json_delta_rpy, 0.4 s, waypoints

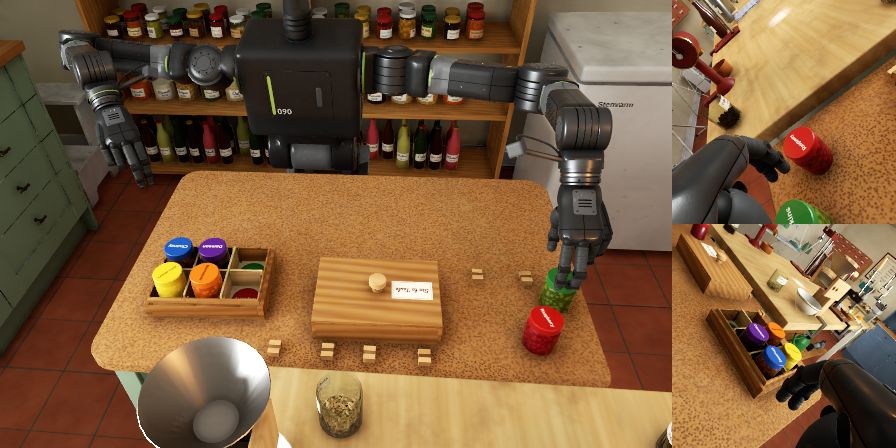R 400 -281 994, 17 12 -98, 81 55 21, 63, tips 15 8 125, 24 85 126, 7 86 126, -10 40 66, -22 39 60. L 571 511 964, 0 0 -100, -100 -3 0, 74, tips 15 -2 124, 24 -91 126, 6 -91 125, -10 -40 66, -21 -39 60. Base. Camera 1209 225 1590, -75 -10 -66, -11 99 -3

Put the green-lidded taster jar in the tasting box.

{"right": {"position": {"x": 0.1, "y": 0.2, "z": 0.0}, "thumb": {"thumb_x": 0.0, "thumb_y": 0.1, "thumb_z": 0.0}, "index": {"index_x": 0.0, "index_y": 0.2, "index_z": 0.0}, "middle": {"middle_x": -0.1, "middle_y": 0.4, "middle_z": 0.0}, "ring": {"ring_x": 0.0, "ring_y": 0.0, "ring_z": -0.4}, "little": {"little_x": 1.0, "little_y": 0.2, "little_z": 0.2}}, "left": {"position": {"x": -1.5, "y": 18.3, "z": -41.0}, "rotation": {"roll": 0.1, "pitch": -0.1, "yaw": -0.1}, "thumb": {"thumb_x": 0.0, "thumb_y": 0.3, "thumb_z": 0.0}, "index": {"index_x": 0.0, "index_y": -0.2, "index_z": 0.0}, "middle": {"middle_x": 0.0, "middle_y": -0.2, "middle_z": 0.0}, "ring": {"ring_x": 0.0, "ring_y": 0.3, "ring_z": -0.6}, "little": {"little_x": 0.8, "little_y": -0.2, "little_z": -0.2}}}
